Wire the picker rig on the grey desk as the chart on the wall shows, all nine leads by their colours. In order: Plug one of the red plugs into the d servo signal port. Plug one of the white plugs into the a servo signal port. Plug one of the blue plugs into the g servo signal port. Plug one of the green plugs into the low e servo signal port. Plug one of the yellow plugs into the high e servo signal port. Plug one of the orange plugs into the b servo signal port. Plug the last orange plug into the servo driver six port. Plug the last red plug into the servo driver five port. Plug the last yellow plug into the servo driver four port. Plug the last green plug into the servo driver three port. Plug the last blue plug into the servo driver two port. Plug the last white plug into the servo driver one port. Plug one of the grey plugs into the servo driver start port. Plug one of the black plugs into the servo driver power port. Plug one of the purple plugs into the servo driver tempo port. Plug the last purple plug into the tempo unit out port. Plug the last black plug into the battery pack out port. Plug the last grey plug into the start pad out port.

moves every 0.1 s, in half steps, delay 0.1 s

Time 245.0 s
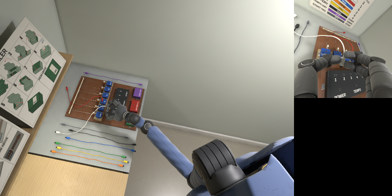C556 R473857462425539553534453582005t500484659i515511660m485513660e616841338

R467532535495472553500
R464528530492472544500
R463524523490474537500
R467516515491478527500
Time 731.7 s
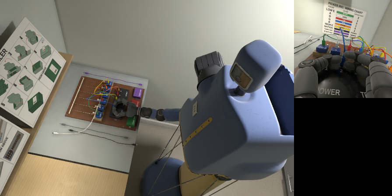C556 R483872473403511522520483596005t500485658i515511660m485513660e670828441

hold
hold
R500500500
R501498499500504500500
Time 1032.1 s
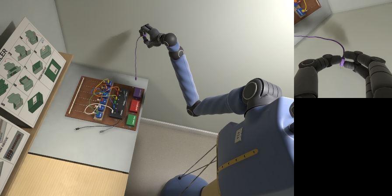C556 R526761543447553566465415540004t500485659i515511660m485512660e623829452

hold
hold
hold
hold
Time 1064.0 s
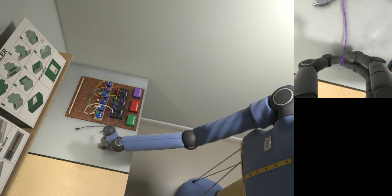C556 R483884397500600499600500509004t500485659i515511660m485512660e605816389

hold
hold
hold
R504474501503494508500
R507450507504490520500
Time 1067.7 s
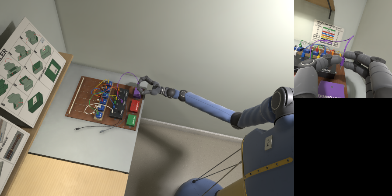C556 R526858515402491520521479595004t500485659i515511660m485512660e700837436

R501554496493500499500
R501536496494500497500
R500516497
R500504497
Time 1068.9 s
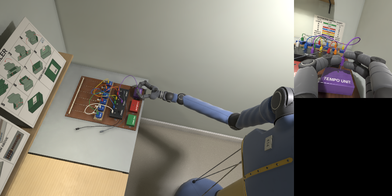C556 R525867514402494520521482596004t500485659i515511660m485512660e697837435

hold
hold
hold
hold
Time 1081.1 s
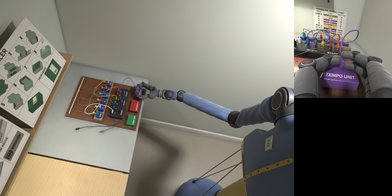C556 R523873514402509517516491598000t500486658i515505659m485512660e696836439

Rt500495501i500512500m500506500
Rt500495501i500512500m500506500
Rt500495501i500510500m500506500
Rt500498501i500504501m500503501
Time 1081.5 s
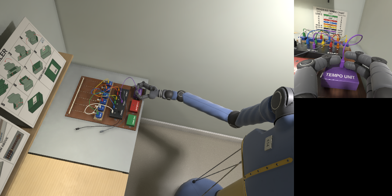C556 R523873514402509517516491598013t500481658i515517660m485517660e696836438

Rm500501500
Ri500499500
Rt500501500m500499500
Ri500499500
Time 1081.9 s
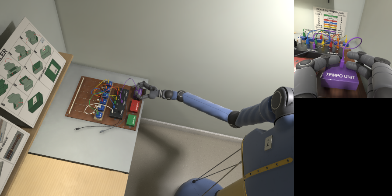C556 R523873514402509517516491598016t500480659i515519660m485519660e696836438

hold
R504496498
hold
hold
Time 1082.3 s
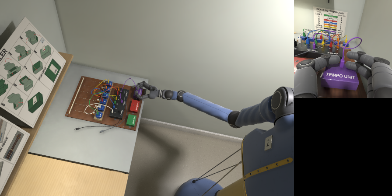C556 R524873514402509517516491598015t500481659i515518660m485518660e697836438

hold
R508494497t500498500i500502500m500502500
R517490494
R529484492
R536474490
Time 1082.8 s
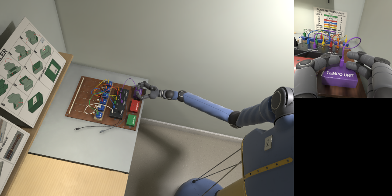C556 R526872514402509517516491598018t500479659i515520660m485519660e700836437

R536458482506506497500
R530442468511514494500e545508460
R513426447510518493500
R499416431501520493500
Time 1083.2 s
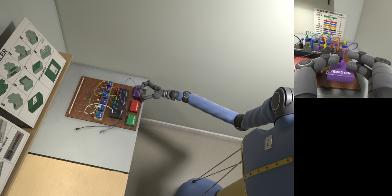C556 R533863509403511523522486597019t500479659i515520660m485520660e710838429

R481414417488520495500
R465420408479520497500
R454430403469522498500
R448440400460522499500
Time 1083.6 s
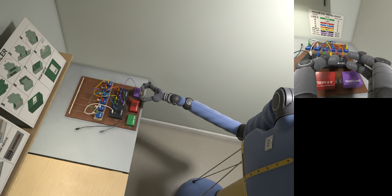C556 R528847492408519535535495594019t500479659i515520660m485520660e703843408

R443452396455522499500e412514386
R443462396450522501500
R448474400448524504500
R450482407448526504500e413492403
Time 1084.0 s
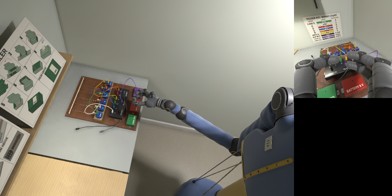C556 R516838471414532540549526583019t500479659i515520660m485520660e684845382

R451490417449526502500e433494463
R455496425449526502500e439494490
R459502432450528501500e439492504
R458504434450528501500e435492514
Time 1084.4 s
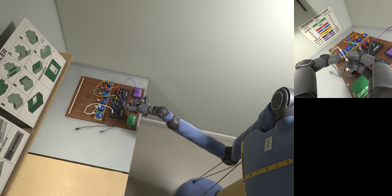C556 R506838454421545541561555557019t500479659i515520660m485520660e671843376

R458508439452530499500e430490517
R461510445452532499500e421486512
R463510449453534498500e417482519
R464512453455534496500e410478509
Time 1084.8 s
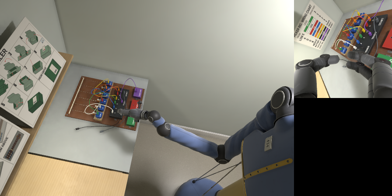C556 R498841442430559539569570519019t500479659i515520660m485520660e657841378

R463514458454536493500e404474518
R463518460456536492500e398468507
R465522465457536490500e393460489
R465526462456536489500e389452479
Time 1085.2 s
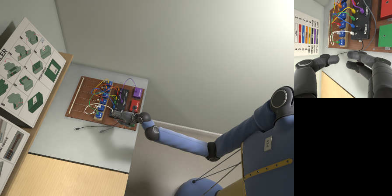C556 R491845434440572535571568482019t500479659i515520660m485520660e643837379

R465528465457536485500e386444488
R466534469458538483500e387438496
R465542473460538479500e384432505
R466552474462536476500e382426513
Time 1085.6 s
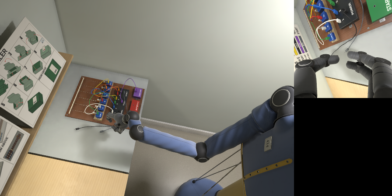C556 R483854426457587523564547440019t500479659i515520660m485520660e616823374

R467558477465534470500e379416522
R469566480469532466500e383412541
R474562487474524463500e392412558
R483556492482516464500e408416559
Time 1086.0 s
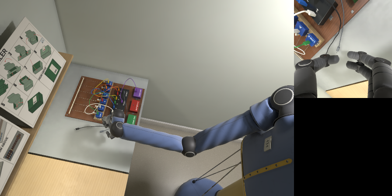C556 R476866422477597509554521419019t500479659i515520660m485520660e598811378

R490540496488510472500e431430542
R496526499494506480500e454450526
R501510499e476472511
R504498498499500499500e490488502
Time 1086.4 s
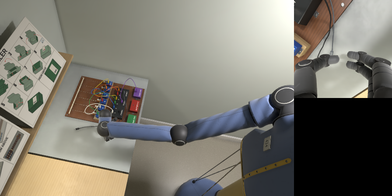C556 R473877421499600501549501413019t500479659i515520660m485520660e583797387

Re497498500
hold
hold
hold
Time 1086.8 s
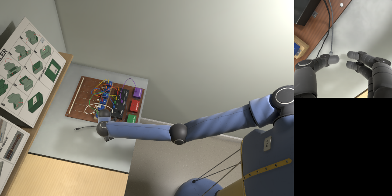C556 R474877421500600500549500413019t500479659i515520660m485520660e583796388

hold
R504496498
hold
hold
hold
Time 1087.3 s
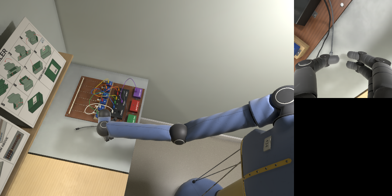C556 R474877421500600500549500413019t500479659i515520660m485520660e583796388

B502500500
B506500500
B513500500
B521500500
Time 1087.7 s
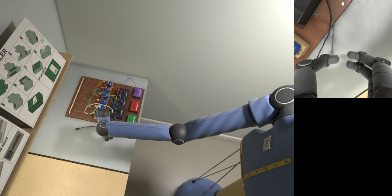C556 R472877421500600500549501413019t500479659i515520660m485520660e582796388

B528501500
B533501500
B537500500
B541500500
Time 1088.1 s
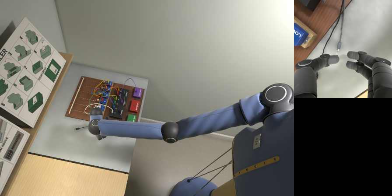C556 R457878423500600500549500413019t500479659i515520660m485520660e567796390

B544501500
B545501500
B545500500
B543500500
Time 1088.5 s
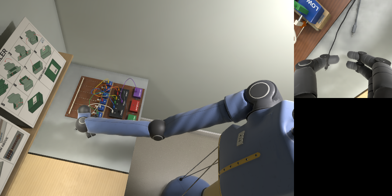C556 R439878426500600500549500413019t500479659i515520660m485520660e548796393

B540501501
B536501501
B531500500
B525500500
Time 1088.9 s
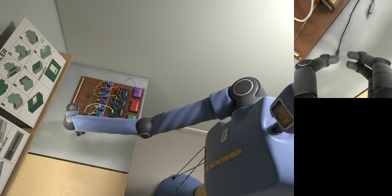C556 R423878428500600500549500413019t500479659i515520660m485520660e533796395

B519500500
B512500500
hold
hold
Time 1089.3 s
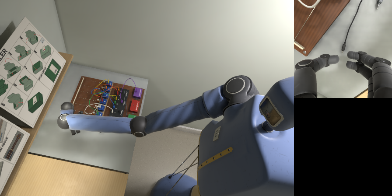C556 R418878429500600500549500413019t500479659i515520660m485520660e528797396

hold
hold
hold
hold
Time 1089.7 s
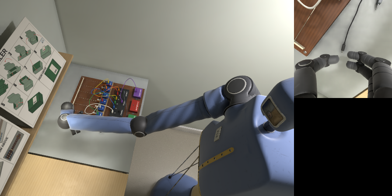C556 R418877429500600500549500413019t500479659i515520660m485520660e528796396

hold
hold
hold
R506498500
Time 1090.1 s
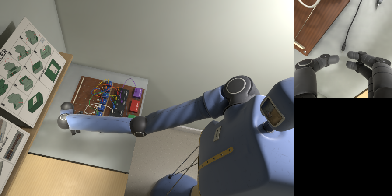C556 R418877429500600500549500413019t500479659i515520660m485520660e528796396

R508500500
R510502501
R511504502
R511504502
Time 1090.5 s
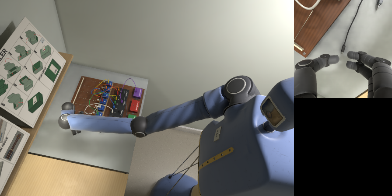C556 R420879430500600500549500413019t500479659i515520660m485520660e529798396

R511502502
R509502502
R511504502500502500500
R511504502
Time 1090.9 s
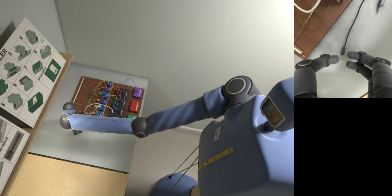C556 R421880430500600500549500413019t500479659i515520660m485520660e530799396

R511502502
R510502501
R510504501
R510504501
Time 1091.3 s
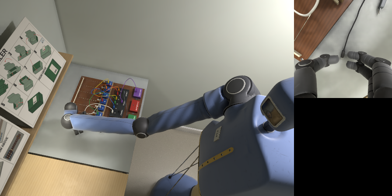C556 R423882431500600500548500412019t500479659i515520660m485520660e532801396

R511502502
R510502504
R510502504
R510502501
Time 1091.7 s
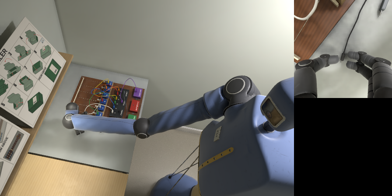C556 R424883432500600500548500412019t500479659i515520660m485520660e533802396

R510504501
R510504501
R511504502500502500500
R507502501
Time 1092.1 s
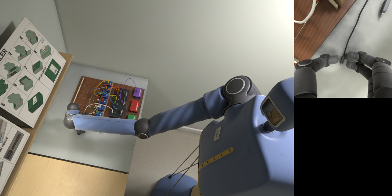C556 R426885433500600500548500412019t500479659i515520660m485520660e534803396

R503502497500500500500
R498502496
R498504496
R498504496
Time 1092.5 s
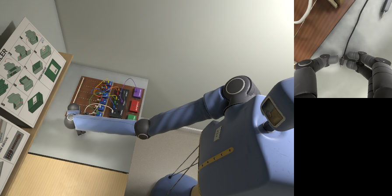C556 R426887433500600500548500412019t500479659i515520660m485520660e534803395

R500504497
R500502497
R500502497
R500504494
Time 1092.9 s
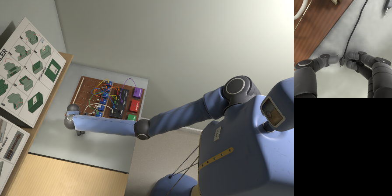C556 R425888432500600500548500412019t500479659i515520660m485520660e534802395

R500504494
R503496497
Rt500499500
hold
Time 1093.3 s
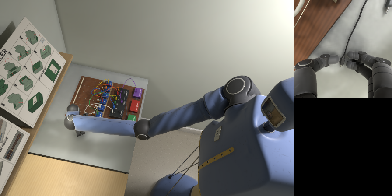C556 R425889432500600500548500412019t500479659i515520660m485520660e533802394

hold
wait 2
R504496498t500503500i500497500m500497500
R506496500t500505500i500495500m500495500
hold
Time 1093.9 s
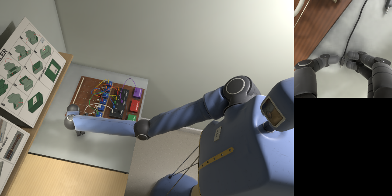C556 R425889432500600500548500412014t500481658i515518660m485518660e534803394

R504498498t500504500i500495500m500495500
Rt500503500i500495500m500495500
Rt500503500i500495500m500495500
Rt500498500i500495500m500501500
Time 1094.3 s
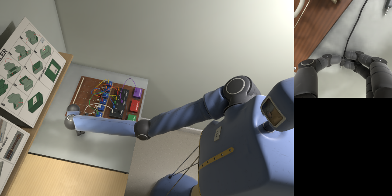C556 R425889432500600500548500412006t500484659i515513660m485513660e534803394

R501500499i500495500m500501500
Rt500501499i500499499m500499499
Rt500504499i500499499m500497499
R504496498t500506498i500498498m500495498
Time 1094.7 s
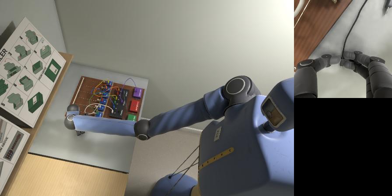C556 R425889432500600500548500412006t500483658i515510660m485513660e534802394

R504492498
R504484498
R501478499
R501474499
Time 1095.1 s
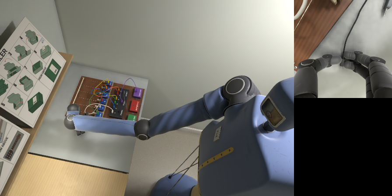C556 R425887432500600500548500412004t500485658i515511660m485512660e534803395

R503474500
R503482500
hold
hold
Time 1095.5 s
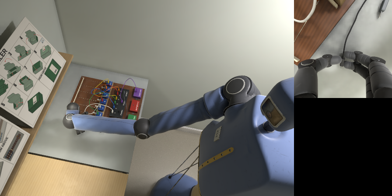C556 R425884432500600500548500412004t500485658i515511660m485512660e533802396

hold
hold
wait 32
R506486497502496510500
R510474498506492520500
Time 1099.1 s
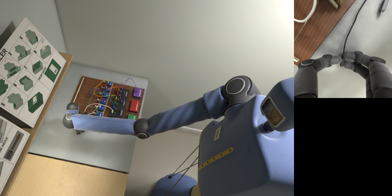C556 R425884432499600500548500412004t500485658i515511660m485512660e535804395

R515458498511484526500
R517442499514474532500e587572471
R523432502520464532500e597574475
R527428503527460530500e599568475
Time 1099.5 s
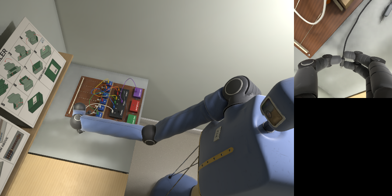C556 R427874433479598506559518421004t500485658i515511660m485512660e553819390

R527426503529458527500e595558476
R528428502532458524500e593552479
R530428503535458521500e589546484
R531430504538458521500e587542488
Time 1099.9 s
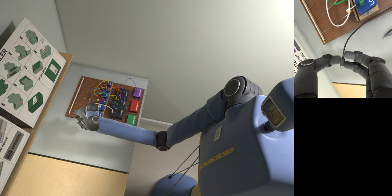C556 R432859434458589517573544448004t500485658i515511660m485512660e572830389

R533430506539458520500e587540494
R534432504539460517500e586536498
R531438504537464515500e581528501
R528446505534468513500
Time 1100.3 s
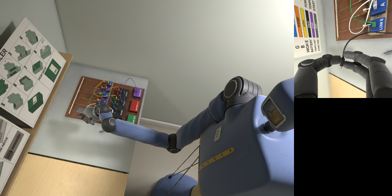C556 R439845436442577525577562486004t500485658i515511660m485512660e590838391

R523456502529474510500
R518466501523480508500
R511480500514488505500
R504490498
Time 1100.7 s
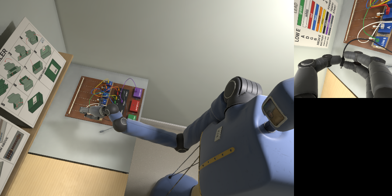C556 R442837437433569528574567510004t500485658i515511660m485512660e598840393

hold
hold
hold
R503496497
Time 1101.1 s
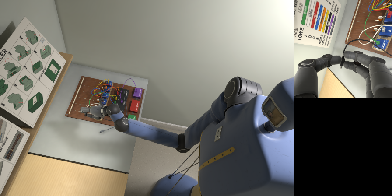C556 R442837437432568528573567513004t500485658i515511660m485512660e600841392

hold
hold
B494500500
B482500500
B468500500
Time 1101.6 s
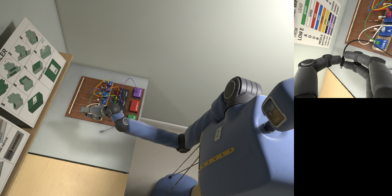C556 R444837437432568528573567513004t500485658i515511660m485512660e603841392

B456500500
B447500500
B440500500
B437500500
